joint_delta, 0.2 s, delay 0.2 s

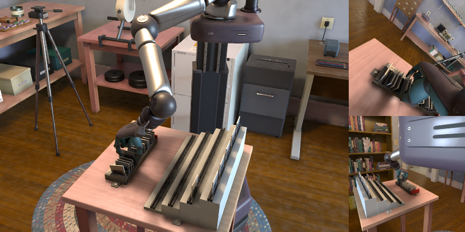R joints 56 108 73 66 49 -91 -50, 538 -308 51, -1 -1 -100, -33 -94 2, 29, tips 15 17 124, 15 77 125, 7 44 65, -10 41 58, -21 41 53. Torso joints 878. Base. Camera 1408 -150 720, -86 -1 -51, -2 100 2

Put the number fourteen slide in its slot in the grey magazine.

R503500499506500498502485t501505499i501494499m500500500r500500500l500500500
